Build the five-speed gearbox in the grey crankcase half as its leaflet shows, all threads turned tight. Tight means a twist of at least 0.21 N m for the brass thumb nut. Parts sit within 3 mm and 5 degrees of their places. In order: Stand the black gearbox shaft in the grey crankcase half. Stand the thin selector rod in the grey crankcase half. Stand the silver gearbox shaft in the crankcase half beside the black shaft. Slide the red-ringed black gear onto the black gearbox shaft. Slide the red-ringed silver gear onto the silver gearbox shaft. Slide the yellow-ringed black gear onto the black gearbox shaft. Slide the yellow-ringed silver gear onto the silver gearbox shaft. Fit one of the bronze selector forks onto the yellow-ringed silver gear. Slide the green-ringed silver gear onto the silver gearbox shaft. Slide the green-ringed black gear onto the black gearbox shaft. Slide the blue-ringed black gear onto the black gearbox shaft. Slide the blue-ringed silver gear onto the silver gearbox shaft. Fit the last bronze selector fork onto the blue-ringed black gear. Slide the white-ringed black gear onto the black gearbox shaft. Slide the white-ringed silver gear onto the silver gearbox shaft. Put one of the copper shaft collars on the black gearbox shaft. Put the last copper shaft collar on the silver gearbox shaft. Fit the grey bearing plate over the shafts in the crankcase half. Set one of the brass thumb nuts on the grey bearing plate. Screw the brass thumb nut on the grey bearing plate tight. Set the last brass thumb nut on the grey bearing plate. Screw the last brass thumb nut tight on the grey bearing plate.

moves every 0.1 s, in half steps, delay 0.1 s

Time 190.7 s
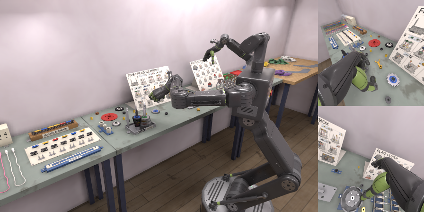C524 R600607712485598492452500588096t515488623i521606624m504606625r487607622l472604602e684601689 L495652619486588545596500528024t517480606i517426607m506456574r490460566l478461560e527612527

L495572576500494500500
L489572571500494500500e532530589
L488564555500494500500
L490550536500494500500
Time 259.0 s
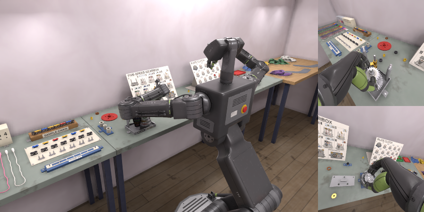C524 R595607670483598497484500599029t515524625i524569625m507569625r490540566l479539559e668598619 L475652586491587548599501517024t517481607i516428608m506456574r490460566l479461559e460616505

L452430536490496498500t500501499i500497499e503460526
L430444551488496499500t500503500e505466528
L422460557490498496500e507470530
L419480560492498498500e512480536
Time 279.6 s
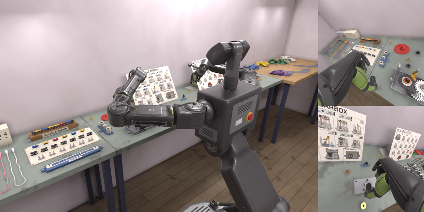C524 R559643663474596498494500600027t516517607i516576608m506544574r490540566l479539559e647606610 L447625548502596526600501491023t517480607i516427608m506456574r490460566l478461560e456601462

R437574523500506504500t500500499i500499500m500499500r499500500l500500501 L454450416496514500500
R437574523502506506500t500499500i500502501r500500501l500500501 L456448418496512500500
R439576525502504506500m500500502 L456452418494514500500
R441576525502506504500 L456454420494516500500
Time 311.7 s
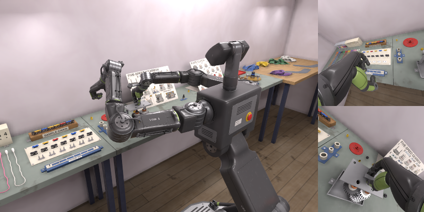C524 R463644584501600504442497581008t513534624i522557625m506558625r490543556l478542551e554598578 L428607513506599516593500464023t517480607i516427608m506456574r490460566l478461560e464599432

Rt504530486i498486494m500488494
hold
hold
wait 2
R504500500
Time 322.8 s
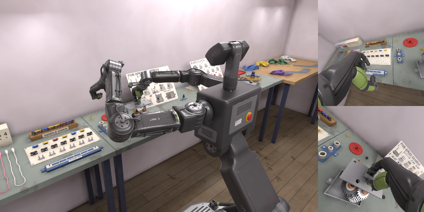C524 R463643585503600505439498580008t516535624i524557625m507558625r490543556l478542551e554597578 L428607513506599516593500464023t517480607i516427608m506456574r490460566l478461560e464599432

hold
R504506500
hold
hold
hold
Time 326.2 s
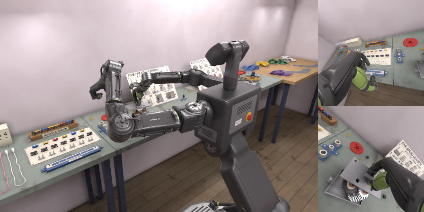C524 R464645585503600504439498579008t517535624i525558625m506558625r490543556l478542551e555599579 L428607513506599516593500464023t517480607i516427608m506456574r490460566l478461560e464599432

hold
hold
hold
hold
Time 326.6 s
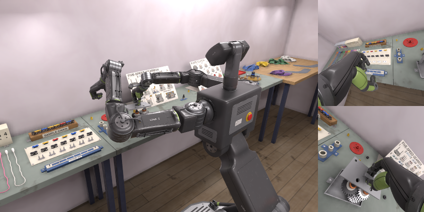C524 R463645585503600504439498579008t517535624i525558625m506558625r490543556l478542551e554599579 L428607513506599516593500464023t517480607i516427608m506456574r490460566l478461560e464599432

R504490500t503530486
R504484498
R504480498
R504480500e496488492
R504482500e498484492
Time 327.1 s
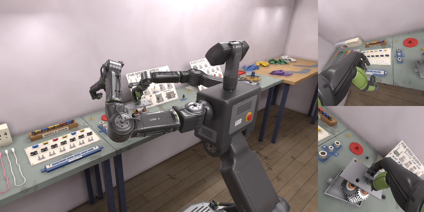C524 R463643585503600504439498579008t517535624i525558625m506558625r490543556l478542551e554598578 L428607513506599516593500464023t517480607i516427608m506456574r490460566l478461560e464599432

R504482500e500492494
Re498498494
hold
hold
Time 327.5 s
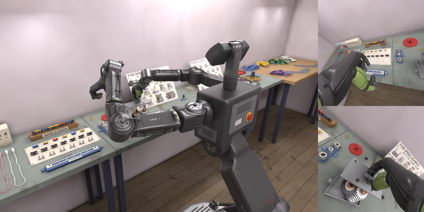C524 R463640585503600504439498579008t517535624i525558625m506558625r490543556l478542551e554596578 L428607513506599516593500464023t517480607i516427608m506456574r490460566l478461560e464599432

hold
hold
R506500496504496500500
R508506492508494500500
R506508494506494500500
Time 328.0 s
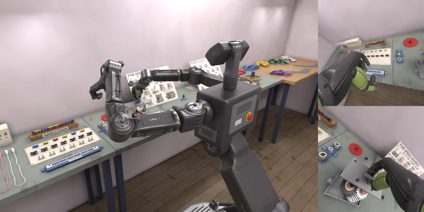C524 R463641585503600506438497579008t517535624i525558625m506558625r490543556l478542551e554596578 L428607513506599516593500464023t517480607i516427608m506456574r490460566l478461560e464599432

R504506498504496500500
R504510500
R504512500t502530486
R504508500
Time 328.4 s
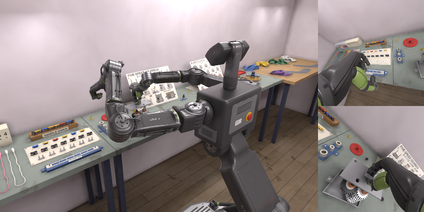C524 R464643584503600509436495577008t517535624i525558625m506558625r490543556l478542551e555597579 L428607513506599516593500464023t517480607i516427608m506456574r490460566l478461560e464599432

hold
hold
hold
hold
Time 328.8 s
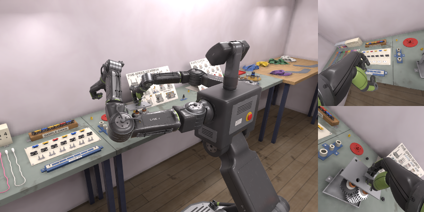C524 R464645585503600509436495577008t516535624i525558625m506558625r490543556l478542551e555598579 L428607513506599516593500464023t517480607i516427608m506456574r490460566l478461560e464599432

R502494498
R504492498
R504492500
hold
R504494502
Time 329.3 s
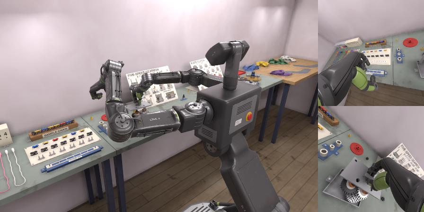C524 R464644585503600509436495577008t516535624i525558625m506558625r490543556l478542551e555598579 L428607513506599516593500464023t517480607i516427608m506456574r490460566l478461560e464599432

R502494502
hold
R500496500
R502498498
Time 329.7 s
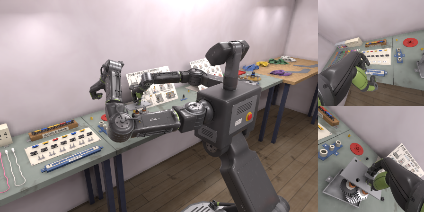C524 R464644585503600509436495577008t516535624i525558625m506558625r490543556l478542551e555597579 L428607513506599516593500464023t517480607i516427608m506456574r490460566l478461560e464599432

R502498496
R506498494
R508498494
R508496496
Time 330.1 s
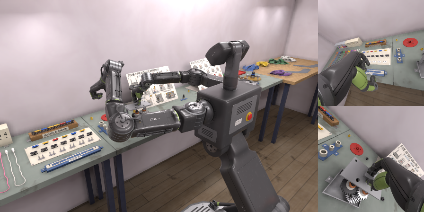C524 R464644585503600509436495577008t516535624i525558625m506558625r490543556l478542551e555598579 L428607513506599516593500464023t517480607i516427608m506456574r490460566l478461560e464599432

R508496500t501529487i496484494
R506496504
R504496506
R502496506
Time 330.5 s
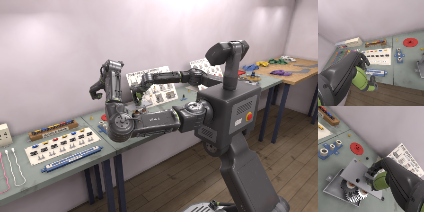C524 R464644584503600509436495577008t516535624i524558626m506558625r490543556l478542551e555598580 L428607513506599516593500464023t517480607i516427608m506456574r490460566l478461560e464599432

R500496506
R498496502
R496496500
R498496498
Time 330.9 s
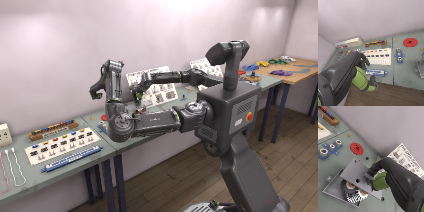C524 R464644585503600509436495577008t515535624i524558626m506558625r490543556l478542551e555598579 L428607513506599516593500464023t517480607i516427608m506456574r490460566l478461560e464599432

R500496496
R504496494
R508496494
R510496498
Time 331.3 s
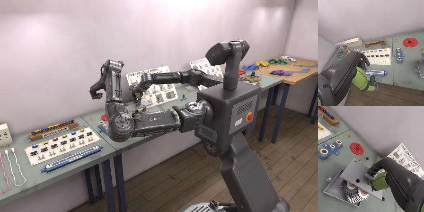C524 R463644584503600509436495577008t515535624i524558626m506558625r490543556l478542551e554598579 L428607513506599516593500464023t517480607i516427608m506456574r490460566l478461560e464599432

R510496502
R506496504
R502498502
R500498502
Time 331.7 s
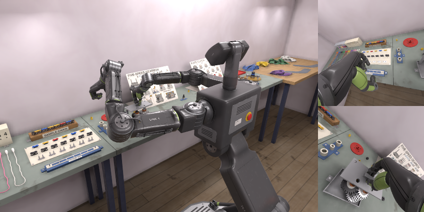C524 R464645584503600509436495577008t515535624i524558626m506558625r490543556l478542551e555598580 L428608513506599516593500464023t517480607i516427608m506456574r490460566l478461560e464599432

hold
hold
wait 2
R504496504
R506496506
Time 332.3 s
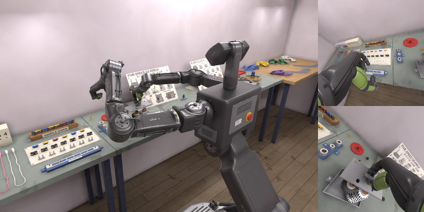C524 R464645584503600509436495577008t515535624i524558626m506558625r490543556l478542551e555598579 L428607513506599516593500464023t517480607i516427608m506456574r490460566l478461560e464599432

R506498506
R504502506
R504504504
R504504504
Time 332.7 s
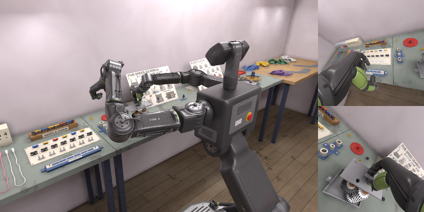C524 R464645585503600509436495577008t516535624i524558626m506558625r490543556l478542551e555599580 L428607513506598516593500464023t517480607i516427608m506456574r490460566l478461560e464599432

R504506502
R504506502
hold
hold
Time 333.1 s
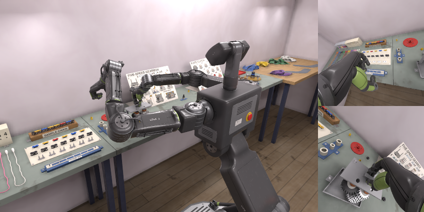C524 R464647585503600509436495577008t516535624i524558626m506558625r490543556l478542551e555600580 L428607513506599516593500464023t517480607i516427608m506456574r490460566l478461560e464599432

hold
hold
hold
R504502502e500496496
R504508502
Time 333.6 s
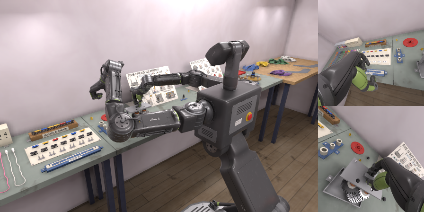C524 R464647585503600509436495577008t515535624i524558626m506558625r490543556l478542551e555600580 L428607513506599516593500464023t517480607i516427608m506456574r490460566l478461560e464599432

R504510500
R504510500
hold
hold
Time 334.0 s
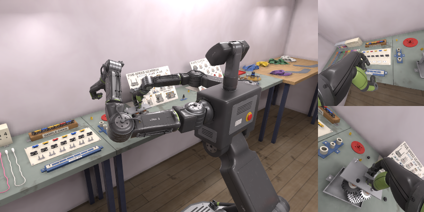C524 R464649584503600509436495577008t515535624i524558626m506558625r490543556l478542551e555600580 L428607513506599516593500464023t517480607i516427608m506456574r490460566l478461560e464599433

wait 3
R504504502t500515495i498492497m500494497
Rt499500500i500499500m500499500
Rt500498500i500502500m500502500
R504504500t500496500i500504500m500504500
R504504500t500494500i500507500m500507500r500499502l500499501
Ri500506500m500505500r500498506l500498504
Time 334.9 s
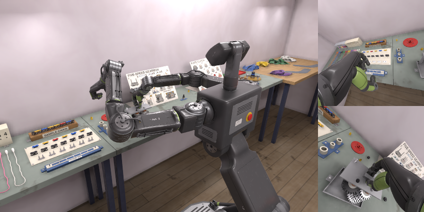C524 R464649585503600509436495577012t516533624i524560626m506560625r490543556l478542551e555600580 L428607513506599516593500464023t517480607i516427608m506456574r490460566l478461560e464599433

Rt499494501i500503500r500499504l500499503
Rt499494501r500497504l501499505
Rt499494501r500499505l501499504
Rt499494501i500500499l501499504
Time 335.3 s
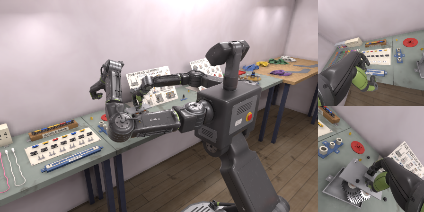C524 R464649585503600509436495577019t516531624i524565626m506565625r490541560l478540555e555600580 L428607513506599516593500464023t517480607i516427608m506456574r490460566l478461560e464599433

Rt499494501
Rr500500502
Rt498494502r500500501l500500501
R504492498
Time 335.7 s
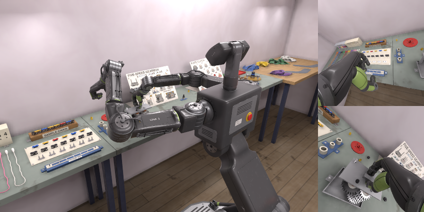C524 R464649585503600509436495577020t516529624i524564625m506565625r490540565l479539559e555600580 L428607513506599516593500464023t517480607i516427608m506456574r490460566l478461560e464599432

R504470498t498494502i500501501
R520450509t500499500
R549444528t501504499
R574450547t501494499i500510500m500510500e561468567
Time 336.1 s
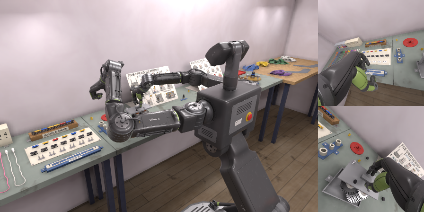C524 R465644585503600509436495577026t514524625i524565626m506565625r490540566l479539560e556597581 L428607513506599516593500464023t517480607i516427608m506456574r490460566l478461560e464599432

R587460558t501493499
R593470562
R593474562
R593476562498504500500m500501500e582490554
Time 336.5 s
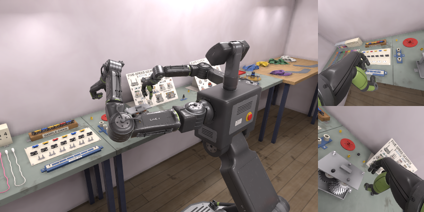C524 R482636597502600510436494577040t515519624i524575626m506574625r490540566l479539560e572592597 L429607513506599516593500464023t517480607i516427608m506456574r490460566l478461560e464599432

R593478562498510500500e580488545
R593482562498514500500e578490537
R593486562498514498500
R595490564498514498500
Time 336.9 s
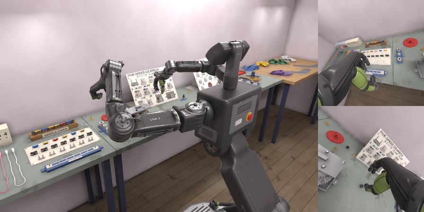C524 R501631611502600509441494580042t515518624i524575626m506575625r490540566l479539560e591590607 L428607513506598516593500464023t517480607i516427608m506456574r490460566l478461560e464599432

R595490564498514500500
R595492564498514500500
R595494564498514500500e585502512
R595498564498514500500e586504508
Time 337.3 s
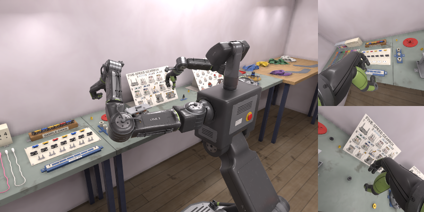C524 R521629625503600507449496586042t515518624i524575626m506575625r490540566l479539560e609592613 L428607513506598516593500464023t517480607i516427608m506456574r490460566l478461560e464599432

R595500564498512500500e582506502
R593502564500512500500
R593504564500512500500
R595504564498512502500
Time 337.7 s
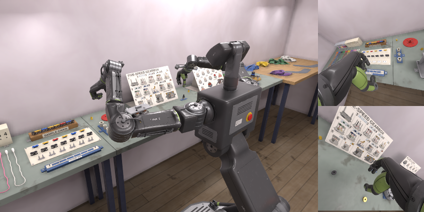C524 R541630639504600506458496591042t515518624i524575626m506575625r490540566l479539560e627593613 L428608513506599516593500464023t517480607i516427608m506456574r490460566l478461560e464600432

R595508564498512502500
R593512562500512500500e565510485
R593514562500514500500e559508483
R593514562500514500500e557510481
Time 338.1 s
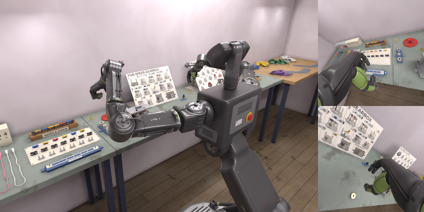C524 R561632652503600504466497594042t515518624i524575626m506575625r490540566l479539560e643596611 L429607513506599516593500464023t517480607i516427608m506456574r490460566l478461560e464599432

R593520562498512500500
R591520562500512502500
R591522562500514502500
R591526562500514500500
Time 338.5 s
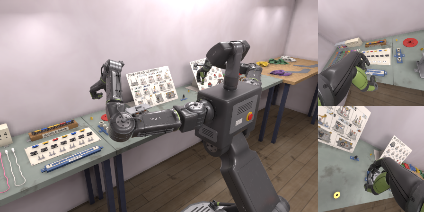C524 R581636666503600503475498597042t515518624i524575626m506575625r490540566l479539560e655599607 L429607513506599516593500464023t517480607i516427608m506456574r490460566l478461560e464599432

R589528560500514500500
R589532560500514502500
R587534558500514502500
R587538558500516502500
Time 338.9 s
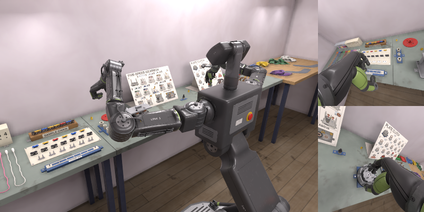C524 R600643680503600502486498599042t515518624i524575626m506575625r490540566l479539560e661602604 L429607513506599516593500464023t517480607i516427608m506456574r490460566l478461560e464599432

R585542556500516502500e502506498
R583548556500516500500e498506502
R580552555500518500500e488510509
R574560551500520502500e480516511
